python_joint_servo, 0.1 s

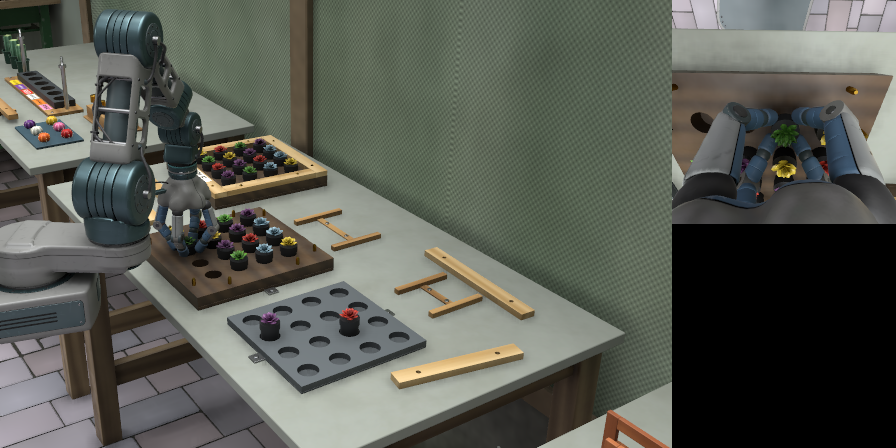R joints 21 -77 15 133 0 32 -4, 376 178 46, 0 0 -100, 50 87 0, 33, tips 0 -25 157, 27 0 157, 0 27 157, -25 0 157. Torso joints 578. Base. Camera 87 -1547 894, 31 85 -42, 94 -34 1
arm.servo_j([0.365, -1.342, 0.259, 2.315, 0.004, 0.565, -0.071])
arm.gripper.move(0.033)
arm.move_thumb(0.000, -0.025, 0.157)
arm.move_index(0.027, 0.000, 0.157)
arm.move_middle(0.000, 0.027, 0.157)
arm.move_ring(-0.025, 0.000, 0.157)
torso.move(0.578)
base.move(0.000, 0.000, 0.000)

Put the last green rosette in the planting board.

arm.servo_j([0.365, -1.340, 0.264, 2.313, 0.004, 0.563, -0.074])
arm.gripper.move(0.040)
arm.move_thumb(0.000, -0.029, 0.157)
arm.move_index(0.032, 0.000, 0.157)
arm.move_middle(0.000, 0.032, 0.157)
arm.move_ring(-0.029, 0.000, 0.158)
